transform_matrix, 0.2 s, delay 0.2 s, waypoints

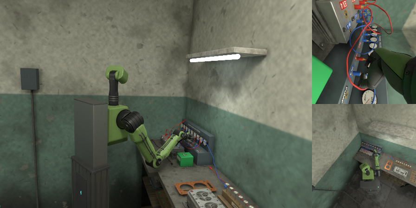R 699 -210 944, 64 -56 -54, 71 70 11, 14, tips 18 26 106, 17 68 107, 6 43 74, -10 40 66. Base. Camera -678 -1056 1513, 72 68 -16, 69 -72 5
matrix: -0.312 0.706 0.635 0.699 0.449 0.699 -0.557 -0.210 -0.837 0.112 -0.535 0.944; gripper: 0.014; thumb: 0.018 0.026 0.106; index: 0.017 0.068 0.107; middle: 0.006 0.043 0.074; ring: -0.010 0.040 0.066
base: 0.000 0.000 0.000

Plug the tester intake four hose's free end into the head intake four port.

matrix: -0.296 0.772 0.563 0.643 0.593 0.610 -0.525 -0.221 -0.749 0.178 -0.638 0.962; thumb: 0.017 0.026 0.106
